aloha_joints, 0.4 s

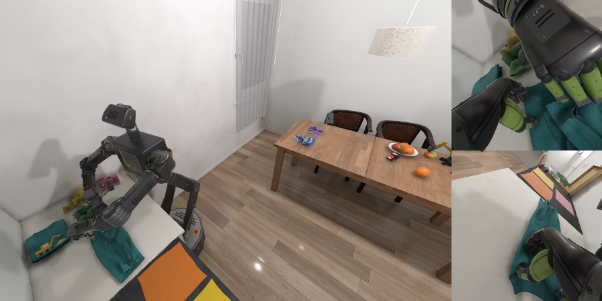R joints 33 52 -68 121 60 -50 -19, 313 -101 786, 0 0 -100, 21 98 0, 42, tips 15 18 124, 21 76 125, 4 76 125, -13 77 122, -28 78 110. L joints 77 1 -113 64 122 -37 -58, 436 -128 785, 0 0 -100, 20 98 0, 43, tips 14 -18 125, 21 -76 126, 4 -76 126, -13 -76 121, -27 -79 109. Torso joints 434. Base. Camera 512 875 1774, -71 -40 -58, -47 88 -4
[1.336, 0.015, -1.965, 1.120, 2.122, -0.651, -1.010, 0.45, 0.014, -0.018, 0.125, 0.021, -0.076, 0.126, 0.004, -0.076, 0.126, -0.013, -0.076, 0.121, -0.027, -0.079, 0.109, 0.574, 0.908, -1.181, 2.106, 1.051, -0.867, -0.324, 0.44, 0.015, 0.018, 0.124, 0.021, 0.076, 0.125, 0.004, 0.076, 0.125, -0.013, 0.077, 0.122, -0.028, 0.078, 0.110, 0.434, 0.000, 0.000, 0.000]

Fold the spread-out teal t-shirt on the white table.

[1.313, 0.007, -1.958, 1.092, 2.116, -0.654, -1.028, 0.45, 0.015, -0.018, 0.125, 0.021, -0.075, 0.125, 0.004, -0.076, 0.126, -0.013, -0.076, 0.121, -0.027, -0.078, 0.109, 0.564, 0.901, -1.187, 2.085, 1.046, -0.851, -0.339, 0.45, 0.015, 0.019, 0.124, 0.021, 0.075, 0.125, 0.004, 0.076, 0.125, -0.013, 0.077, 0.122, -0.028, 0.079, 0.110, 0.434, 0.000, 0.000, 0.000]
